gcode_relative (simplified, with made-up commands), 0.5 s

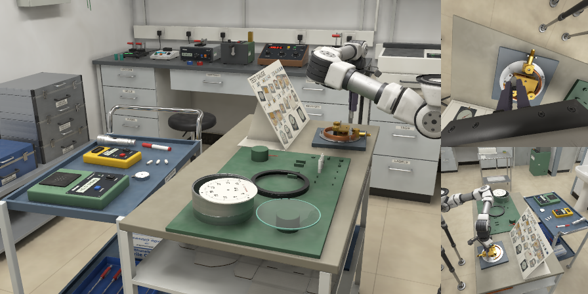R 507 -443 129, -1 1 -100, -50 86 1, 10. Base. Camera 341 1399 632, 34 -87 -35, -93 -36 -2

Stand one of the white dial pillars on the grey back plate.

G91 G1 X-2.3 Y-12.8 Z-33.4 A0.0 B0.1 C2.4 S0.3
